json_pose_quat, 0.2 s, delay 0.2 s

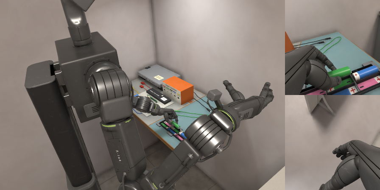R 395 -367 501, 61 78 13, 79 -60 -9, 81, tips 13 -10 103, 18 89 104, 3 90 105, -11 90 102, -24 88 86. L 412 75 50, 22 -49 -84, -97 -21 -13, 6, tips 13 -26 104, 13 -52 105, 5 -38 53, -8 -35 47, -18 -35 43. Base. Camera -10 -726 805, 27 81 -52, 92 -38 -12
{"right": {"position": [0.395, -0.367, 0.501], "rotation": [0.361, -0.604, -0.262, -0.660], "gripper": 0.081, "thumb": [0.013, -0.010, 0.103], "index": [0.018, 0.089, 0.104], "middle": [0.003, 0.090, 0.105], "ring": [-0.011, 0.090, 0.102], "little": [-0.024, 0.088, 0.086]}, "left": {"position": [0.412, 0.075, 0.050], "rotation": [0.122, 0.734, -0.618, 0.254], "gripper": 0.006, "thumb": [0.013, -0.026, 0.104], "index": [0.013, -0.052, 0.105], "middle": [0.005, -0.038, 0.053], "ring": [-0.008, -0.035, 0.047], "little": [-0.018, -0.035, 0.043]}, "base": [0.000, 0.000, 0.000]}

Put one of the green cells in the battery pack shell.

{"right": {"position": [0.395, -0.366, 0.502], "rotation": [0.361, -0.604, -0.263, -0.661]}, "left": {"position": [0.413, 0.070, 0.043], "rotation": [0.125, 0.720, -0.634, 0.251], "gripper": 0.000, "thumb": [0.014, -0.037, 0.101], "index": [0.015, -0.040, 0.101], "middle": [0.005, -0.037, 0.054], "ring": [-0.009, -0.036, 0.047], "little": [-0.018, -0.035, 0.042]}, "base": [0.000, 0.000, -0.001]}
